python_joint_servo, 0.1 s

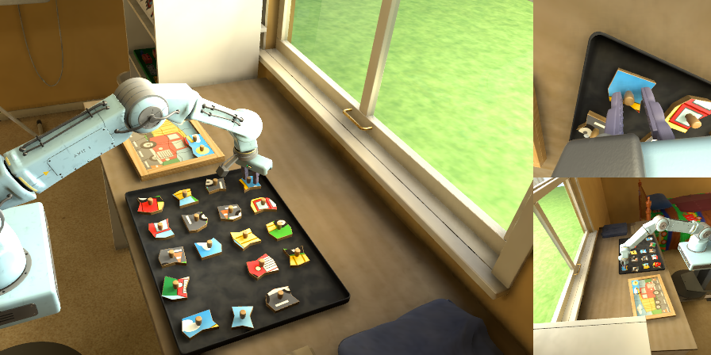R joints -8 63 7 61 -18 56 -37, 741 150 794, 13 9 -99, 57 -82 0, 25. Torso joints 468. Base. Camera 254 -912 1689, 37 70 -61, 91 -41 7
arm.servo_j([-0.148, 1.099, 0.115, 1.061, -0.318, 0.980, -0.637])
arm.gripper.move(0.025)
torso.move(0.468)
base.move(0.000, 0.000, 0.000)

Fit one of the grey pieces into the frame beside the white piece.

arm.servo_j([-0.146, 1.103, 0.116, 1.059, -0.317, 0.976, -0.637])
